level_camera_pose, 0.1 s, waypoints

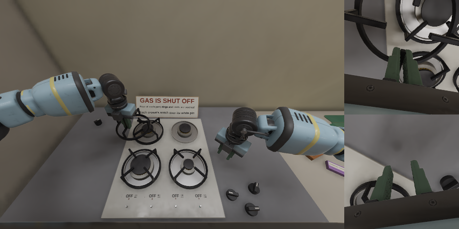R 229 480 254, 1 100 0, 72 0 -70, 31. L -209 417 363, 1 100 -1, 98 -1 -19, 7. Base. Head 0 44. Camera 553, 0 69 73, 100 0 0
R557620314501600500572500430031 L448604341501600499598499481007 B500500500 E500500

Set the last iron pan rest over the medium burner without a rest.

R570621300501600500577499437031 L470604344501600500592499461000
